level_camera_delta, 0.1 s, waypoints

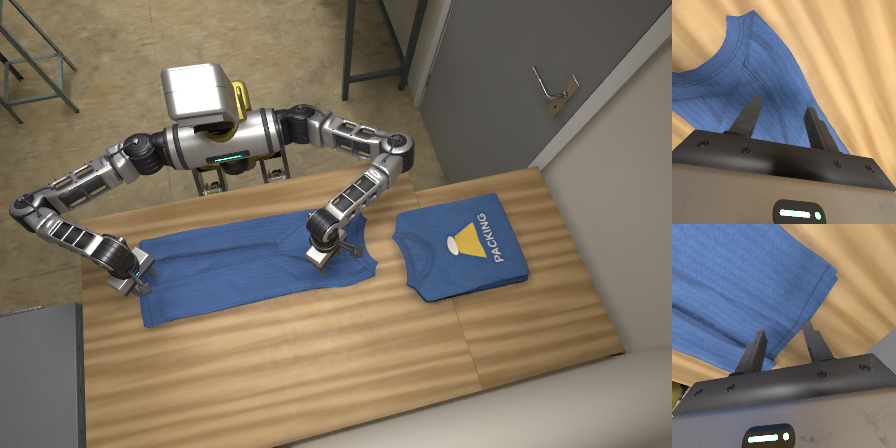R -483 1154 288, 2 100 -8, -50 -6 -87, 50. L 12 1125 347, 8 99 -10, -60 -3 -80, 60. Base. Camera 1223, 2 93 38, 100 -3 0

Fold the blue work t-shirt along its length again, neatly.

R501500510498512499500 L491497497499507497500 B500500500
